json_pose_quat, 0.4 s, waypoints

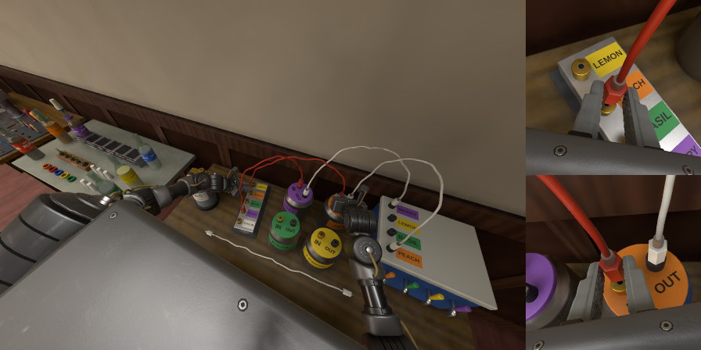R 616 -65 991, 77 23 -60, 28 -96 0, 21. L 567 364 842, 64 -41 -65, -53 -85 1, 21. Base. Camera 118 36 1610, 56 30 -77, 47 -88 0
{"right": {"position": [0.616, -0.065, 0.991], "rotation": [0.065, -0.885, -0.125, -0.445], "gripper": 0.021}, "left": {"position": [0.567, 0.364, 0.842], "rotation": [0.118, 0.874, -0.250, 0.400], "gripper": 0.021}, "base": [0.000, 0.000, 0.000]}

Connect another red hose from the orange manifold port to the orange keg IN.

{"right": {"position": [0.616, -0.066, 0.968], "rotation": [0.069, -0.885, -0.120, -0.445], "gripper": 0.000}, "left": {"position": [0.567, 0.365, 0.818], "rotation": [0.119, 0.874, -0.247, 0.402], "gripper": 0.000}}
